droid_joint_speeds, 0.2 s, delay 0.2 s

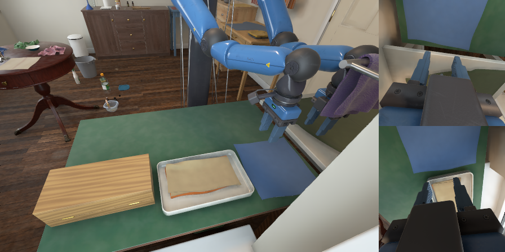R joints -18 53 50 0 -103 -70, 679 -25 187, 0 0 -100, 100 -5 0, 45. L joints -6 49 58 0 -107 -87, 688 150 187, 0 0 -100, -100 5 0, 45. Torso joints 659. Base. Camera 998 -384 569, -71 21 -67, 25 97 3

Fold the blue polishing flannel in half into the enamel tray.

[0.00, 0.00, -0.02, 0.00, 0.01, 0.00, 0.52, 0.00, -0.01, -0.01, 0.00, 0.02, 0.00, 0.52, -0.092, 0.000, 0.000, 0.00]
